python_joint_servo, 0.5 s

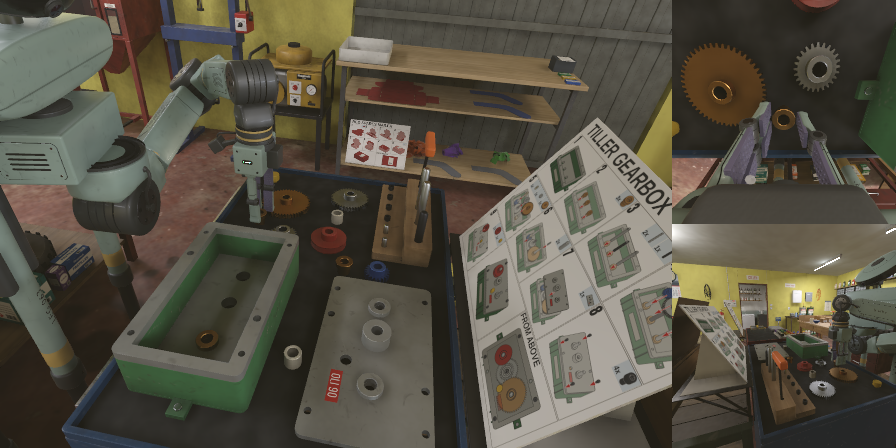R joints -79 106 51 136 50 103 128, 478 24 36, 0 0 -100, -25 -97 0, 33. Torso joints 600. Base. Camera 558 -651 480, 9 81 -58, 100 -7 6
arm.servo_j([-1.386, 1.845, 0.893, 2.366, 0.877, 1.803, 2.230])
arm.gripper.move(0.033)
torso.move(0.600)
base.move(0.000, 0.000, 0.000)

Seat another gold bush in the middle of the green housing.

arm.gripper.move(0.001)
